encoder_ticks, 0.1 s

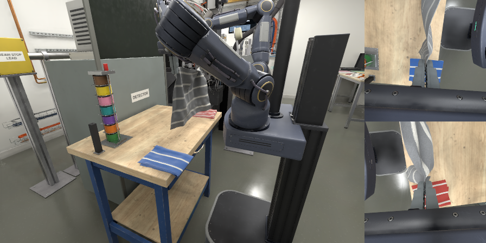R joints 10 4 32 106 -14 70 -63, 376 -136 1173, 8 18 -98, 100 -2 8, 2. L joints 53 44 107 102 -48 99 -34, 379 179 1183, 3 -20 -98, -100 -1 -3, 2. Torso joints 586. Base. Camera 15 844 1247, 42 -83 -37, -90 -44 -3
2159,2098,2412,3255,1888,2842,1327,2,2655,2552,3261,3209,1500,3173,1663,2,586,0,0,2048

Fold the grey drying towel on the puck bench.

2202,2120,2392,3268,1982,2783,1238,0,2610,2509,3256,3187,1483,3163,1678,0,586,0,0,2048
